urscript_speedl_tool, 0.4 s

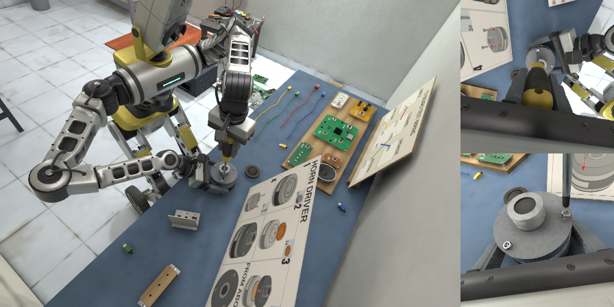R 49 733 494, 86 50 7, 8 0 -100, 92. L 47 535 458, 0 100 0, -84 0 54, 32. Base. Camera 1538, 8 77 64, 99 -10 0

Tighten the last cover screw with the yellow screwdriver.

speedl(in_tool([0.000, 0.000, 0.000, 0.00, 0.00, 0.00]), a=5) # right
rq_move(51) # right
speedl(in_tool([0.000, 0.002, 0.001, 0.00, 0.00, -0.34]), a=5) # left
rq_move(214) # left
set_base([0.000, 0.000, 0.000])
